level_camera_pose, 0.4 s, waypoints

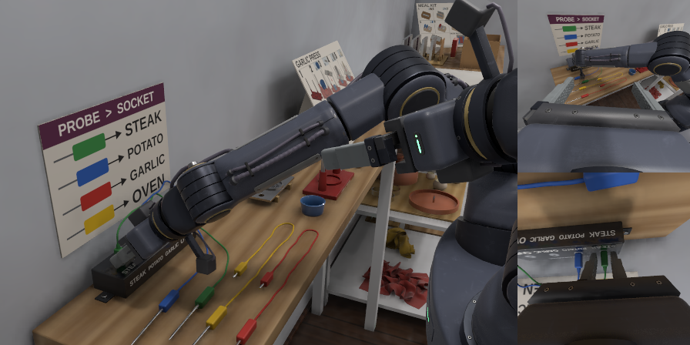R -222 453 705, -67 67 32, -43 1 -90, 25. L 124 172 481, -47 41 78, 84 -8 54, 110. Base. Camera 512, 0 39 92, 100 0 0
R444613426433567532457501410025 L531543370453541578584492554110 B500500500

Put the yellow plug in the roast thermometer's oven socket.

R460604426428568515451466420025
